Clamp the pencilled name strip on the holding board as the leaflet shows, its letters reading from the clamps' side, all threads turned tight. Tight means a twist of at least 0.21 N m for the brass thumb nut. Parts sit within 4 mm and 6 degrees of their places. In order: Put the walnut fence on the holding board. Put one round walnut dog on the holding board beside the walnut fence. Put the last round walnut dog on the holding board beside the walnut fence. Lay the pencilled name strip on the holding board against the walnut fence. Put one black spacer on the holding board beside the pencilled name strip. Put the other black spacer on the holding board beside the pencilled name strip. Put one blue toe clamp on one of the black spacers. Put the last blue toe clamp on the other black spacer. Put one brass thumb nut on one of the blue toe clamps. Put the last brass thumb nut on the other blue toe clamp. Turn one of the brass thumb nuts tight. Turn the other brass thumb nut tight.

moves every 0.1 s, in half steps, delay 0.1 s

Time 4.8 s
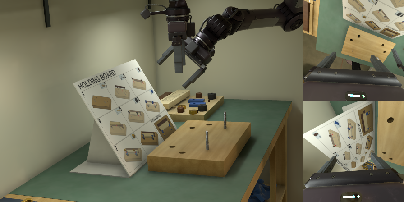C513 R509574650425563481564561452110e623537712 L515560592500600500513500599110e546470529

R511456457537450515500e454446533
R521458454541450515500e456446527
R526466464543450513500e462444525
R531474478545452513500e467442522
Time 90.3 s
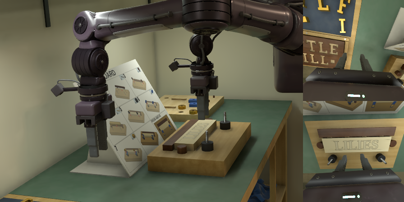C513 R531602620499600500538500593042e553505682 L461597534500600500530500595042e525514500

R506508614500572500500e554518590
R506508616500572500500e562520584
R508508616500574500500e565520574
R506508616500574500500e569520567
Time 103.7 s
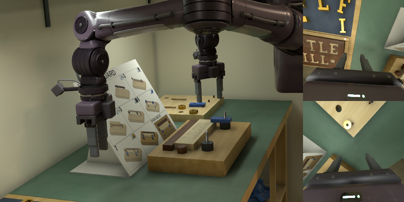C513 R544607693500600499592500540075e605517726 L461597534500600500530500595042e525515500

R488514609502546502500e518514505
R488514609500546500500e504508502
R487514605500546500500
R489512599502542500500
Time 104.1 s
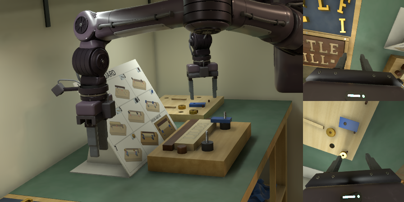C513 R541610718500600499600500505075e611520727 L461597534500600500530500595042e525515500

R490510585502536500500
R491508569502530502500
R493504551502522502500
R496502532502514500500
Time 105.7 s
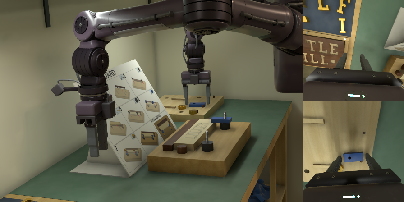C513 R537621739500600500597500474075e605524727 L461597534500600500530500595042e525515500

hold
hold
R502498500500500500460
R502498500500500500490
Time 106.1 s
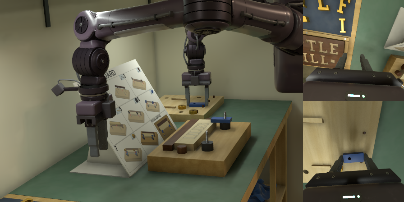C513 R537622739500600500597500474063e605524727 L461597534500600500530500595042e526515500

R502496500500500500490
R502490498500500500490
R502484498
R504480500
R504476494500496500500
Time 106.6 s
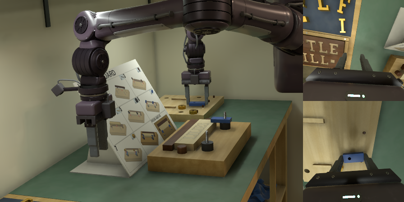C513 R537620739500600500597500474063e606524727 L461597534500600500530500595042e526515500

R501470484500490500500
R497472460502478500500
R497482432500462500500
R496486408500448500500
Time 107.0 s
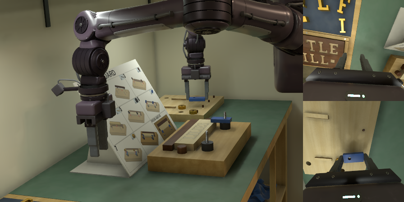C513 R537615735500600500599500483063e607522727 L461597534500600500530500595042e526515500

R495486394500438500500
R494484386500432500500
R494484382500432498500
R494486384500432498500
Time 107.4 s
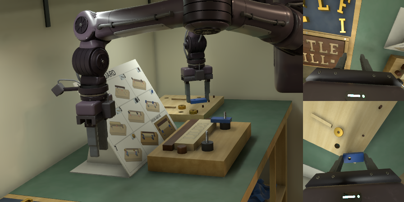C513 R535612712499600501596500528063e605521726 L461597534500600500530500595042e526515500

R494486384498432500500e442474480
R494486384498434500500
R494484386498434500500
R494486386498432500500
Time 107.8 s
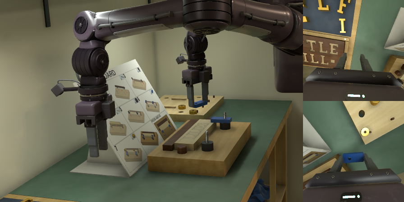C513 R534609687500600501569499572063e593515723 L461597534500600500530500595042e525515500

R494486386500432500500e423474455
R494486384500432500500e420472445
R494484384498432500500e424474439
R494486386498434500500
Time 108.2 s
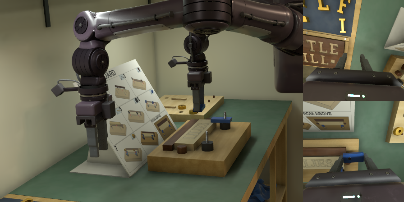C513 R532606661500600501523499597063e577510713 L461597534500600500530500595042e526515500

R494486386498434500500
R494486386500432500500
R494486388500432500500
R494486388498434500500e449480405
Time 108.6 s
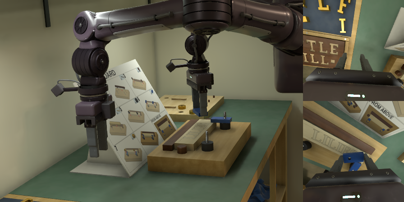C513 R530603635500600501471499596063e561505696 L461597534500600500530500595042e526515500

R494486386498434500500
R495488392498434500500
R495490398498438500500
R496492412500448502500
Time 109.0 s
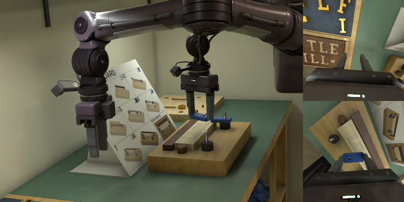C513 R529601610501600500428500569063e551502675 L461597533500600500530500595042e526515500

R497498430500458502500
R499504450498470500500
R500508468498480500500
R501506484498490500500
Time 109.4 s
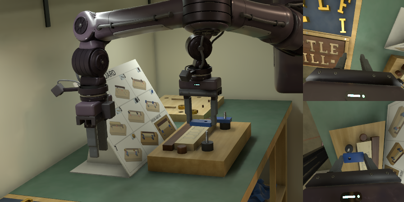C513 R528601594500600501409500542063e549501659 L461597533500600500530500595042e525515500

R502502496500496500500
hold
hold
hold
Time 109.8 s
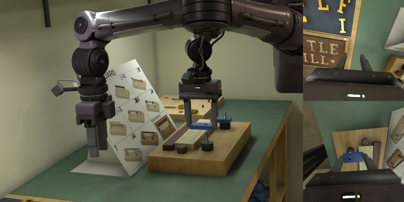C513 R527602592500600500407500537063e548501657 L461597534500600500530500595042e525515500

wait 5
R504500504
R506504504
R506506502
R504508502
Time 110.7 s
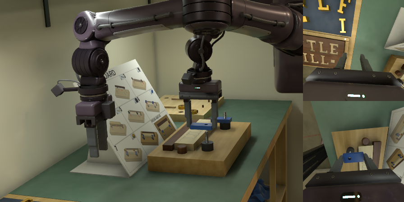C513 R528602592500600500407500537063e548502657 L461597533500600500530500595042e525515500

R502510502
R502512502
R502520502
R502528502498500502500
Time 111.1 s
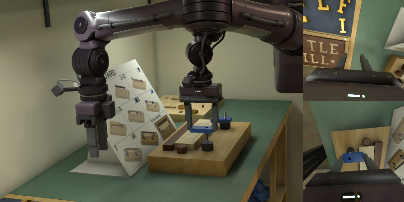C513 R528605592500600500407500537063e547503657 L461597533500600500530500595042e525515500

R504528500
R504522502
R502516502
R502512500
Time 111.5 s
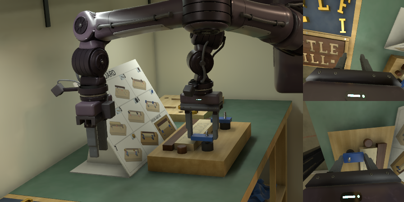C513 R528611592500600500407500537063e546506656 L461597534500600500530500595042e525515500

hold
hold
R502502502500500500510
hold
hold
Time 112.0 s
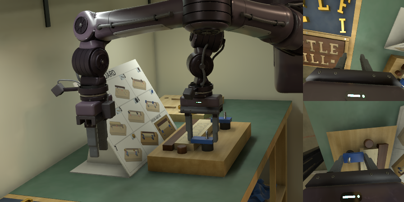C513 R528612592500600500407500537063e546507656 L461597534500600500530500595042e525515500

hold
hold
R504492502
R504484502
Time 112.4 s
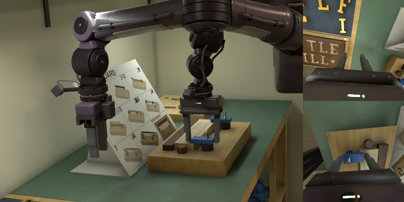C513 R528613592500600500407500537073e546508656 L461597533500600500530500595042e525515500

R502478502
R502472502
R504466502
R504462504500500500469
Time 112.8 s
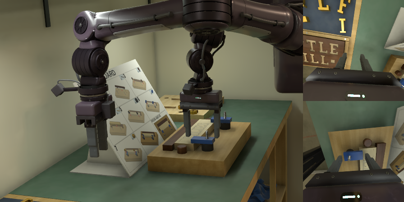C513 R528608592500600500407500537073e547505657 L461597534500600500530500595042e525515500

R503464516
R504472534
R504486558500502500500
R505500578e516490559
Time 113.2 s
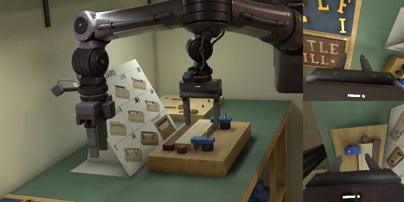C513 R528601595500600500407500537073e549501661 L461597533500600500530500595042e525515500

R505508596500502500500e523492571
R505508606500502500500
R508508610500504500500
R508508610
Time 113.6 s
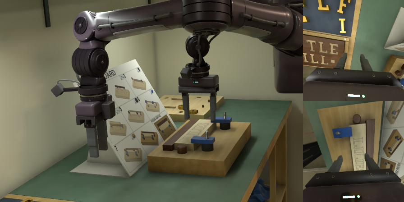C513 R528602615500600500408500538062e554499678 L461597534500600500530500595042e525515500

R508508610502502500500
R506508610502504500500
R506510610e550502563
R506510610500502500500e554502558
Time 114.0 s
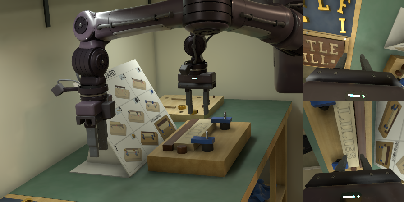C513 R529604640499600500409500541042e564500696 L461597534500600500530500595042e526515500

R506510610500502500500e556520562
R506510610500504500500e557538564
R508512610e558548562
R506512612502502500500e556540550
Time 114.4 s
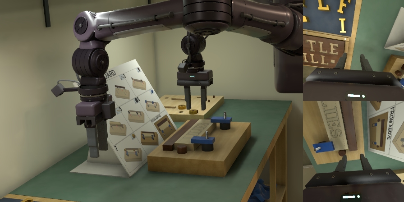C513 R530607664500600499410500543042e578504711 L461597533500600500530500595042e526515500

R508514610502504500500e551526535
R505512608e550526531
R505512606e544532527
R505512600500502500500
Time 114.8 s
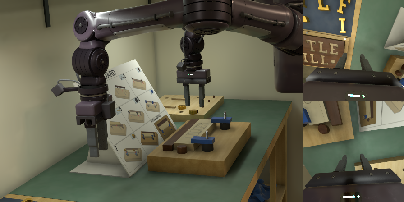C513 R530610688500600500410500544042e591511721 L461597534500600500530500595042e526515500

R504510586500504500500
R505508568
R505504546
R504502530
